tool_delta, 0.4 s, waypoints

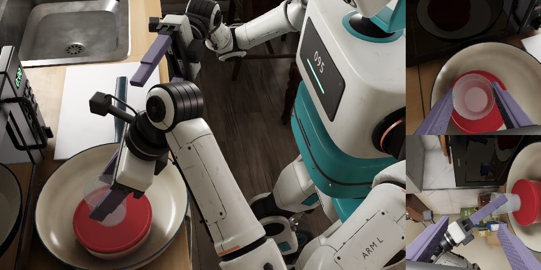R -93 508 541, -38 12 -92, 21 98 4, 90. L -167 604 402, -52 86 2, 4 0 100, 66. Camera 1641, 1 74 67, 100 -1 0

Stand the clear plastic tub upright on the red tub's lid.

L495500508500500500494
